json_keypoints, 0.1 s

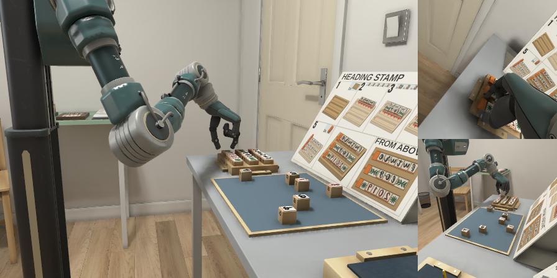R 427 -9 50, -1 2 -100, 100 2 -1, 17, tips 14 25 124, 15 70 125, 7 44 67, -10 42 58, -22 41 53. Base. Camera 196 -936 263, 19 96 -20, 98 -19 0
{"arm": {"points": [428.3, -11.1, 170.3, 408.6, -9.4, 50.6, 445.1, -8.7, 50.1], "thumb": [14.4, 25.4, 123.8], "index": [14.9, 69.6, 125.0], "middle": [6.5, 44.4, 66.6], "ring": [-10.0, 42.1, 58.0], "little": [-21.9, 40.7, 52.5]}, "base": [0.0, 0.0, 0.000]}

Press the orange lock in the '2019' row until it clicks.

{"arm": {"points": [424.4, -12.5, 179.8, 398.7, -10.7, 61.1, 435.6, -9.9, 58.9], "thumb": [14.5, 24.9, 123.8], "index": [14.9, 69.0, 125.5], "middle": [6.5, 45.0, 70.0], "ring": [-10.0, 40.1, 64.0], "little": [-20.9, 39.7, 58.5]}, "base": [0.1, 0.1, 0.000]}
